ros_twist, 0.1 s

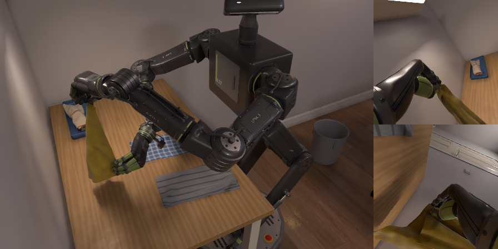R 555 59 920, 94 -1 -34, 1 100 0, 1, tips 15 37 125, 21 52 126, 4 54 126, -13 57 121, -28 54 110. L 585 -7 1183, 25 -46 -85, -42 74 -52, 0, tips 15 -37 123, 21 -48 125, 5 -46 125, -12 -47 122, -28 -49 109. Base. Camera 633 844 1672, -32 -73 -60, -91 42 -4

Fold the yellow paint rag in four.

right_twist: {linear: {x: 0.001, y: -0.008, z: 0.000}, angular: {x: 0.00, y: 0.00, z: 0.00}}
right_gripper: {position: 0.000}
right_thumb: {thumb_x: 0.000, thumb_y: 0.000, thumb_z: 0.000}
right_index: {index_x: 0.000, index_y: 0.000, index_z: 0.000}
right_middle: {middle_x: 0.000, middle_y: -0.019, middle_z: -0.002}
right_ring: {ring_x: 0.000, ring_y: -0.012, ring_z: 0.000}
right_little: {little_x: 0.000, little_y: 0.000, little_z: 0.000}
left_twist: {linear: {x: 0.000, y: 0.000, z: 0.000}, angular: {x: 0.00, y: 0.00, z: 0.00}}
left_gripper: {position: 0.000}
left_thumb: {thumb_x: 0.000, thumb_y: 0.000, thumb_z: 0.000}
left_index: {index_x: 0.000, index_y: 0.000, index_z: 0.000}
left_middle: {middle_x: 0.000, middle_y: 0.000, middle_z: 0.000}
left_ring: {ring_x: 0.000, ring_y: 0.000, ring_z: 0.000}
left_little: {little_x: 0.000, little_y: 0.000, little_z: 0.000}
cmd_vel: {linear: {x: 0.000, y: 0.000}, angular: {z: 0.00}}
